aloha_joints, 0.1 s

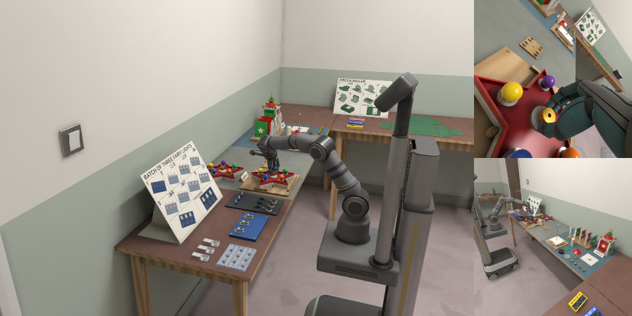R joints -2 30 -28 80 -25 69 89, 478 -252 840, -1 0 -100, -23 -97 0, 25, tips 13 21 104, 20 58 105, 6 59 105. Torso joints 350. Base. Camera 17 1524 1640, 32 -87 -37, -94 -34 -1
[-0.027, 0.515, -0.492, 1.402, -0.432, 1.202, 1.549, 0.30, 0.013, 0.021, 0.104, 0.020, 0.058, 0.105, 0.006, 0.059, 0.105, 0.350, 0.000, 0.000, 0.000]

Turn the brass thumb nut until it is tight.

[0.023, 0.303, -0.429, 1.676, -0.499, 0.814, 1.141, 0.33, 0.013, 0.019, 0.104, 0.020, 0.059, 0.105, 0.006, 0.059, 0.105, 0.350, 0.000, 0.000, 0.000]
